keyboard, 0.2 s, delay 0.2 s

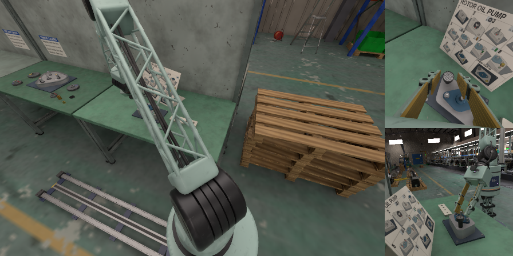R -410 709 1035, -4 74 67, 100 0 6, 57. Base. Camera 859, 0 72 70, 100 0 0

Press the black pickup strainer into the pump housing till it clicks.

> d1 r26 s12
